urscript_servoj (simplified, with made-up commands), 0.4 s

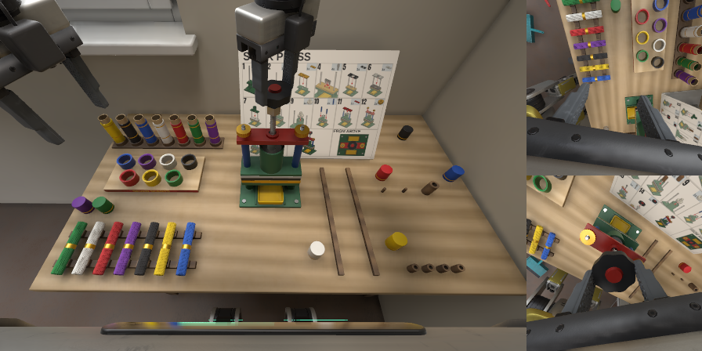R joints 105 16 -91 87 -75 94 27, 442 -20 320, 0 0 -100, 70 -71 0, 55. L joints 105 65 -82 120 -73 105 -52, 350 261 339, 0 0 -100, 94 -34 0, 70. Torso joints 432. Base. Head 0 55. Camera 112 0 534, 57 0 -82, 0 -100 0
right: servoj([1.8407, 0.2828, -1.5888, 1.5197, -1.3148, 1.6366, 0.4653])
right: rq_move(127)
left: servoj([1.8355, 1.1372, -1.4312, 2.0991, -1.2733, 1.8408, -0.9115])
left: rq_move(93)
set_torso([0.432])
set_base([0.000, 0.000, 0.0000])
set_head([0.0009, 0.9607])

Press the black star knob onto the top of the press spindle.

right: servoj([1.8271, 0.2864, -1.5977, 1.5308, -1.3273, 1.6221, 0.4698])
right: rq_move(165)
